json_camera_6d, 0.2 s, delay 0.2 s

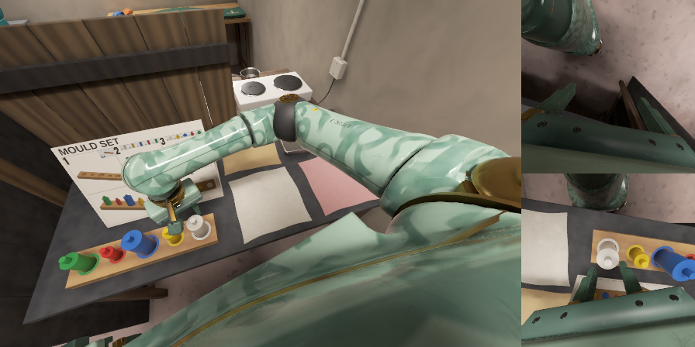R -202 119 488, -1 58 82, -77 51 -37, 40. L -346 417 396, 0 57 82, -89 38 -26, 110. Base. Head -28 55. Camera 628, 0 -57 -82
{"right": {"position": [-0.202, 0.119, 0.488], "rotation": [0.633, 0.636, -0.441, -0.774, 0.514, -0.370], "gripper": 0.040}, "left": {"position": [-0.346, 0.417, 0.396], "rotation": [0.457, 0.731, -0.507, -0.889, 0.378, -0.257], "gripper": 0.110}, "base": [0.000, 0.000, 0.000], "head": [-0.483, 0.964]}

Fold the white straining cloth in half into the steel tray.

{"right": {"position": [-0.202, 0.118, 0.485], "rotation": [0.633, 0.635, -0.442, -0.774, 0.515, -0.368], "gripper": 0.040}, "left": {"position": [-0.348, 0.414, 0.396], "rotation": [0.457, 0.734, -0.502, -0.889, 0.377, -0.259], "gripper": 0.110}, "base": [0.000, 0.000, -0.001], "head": [-0.483, 0.964]}
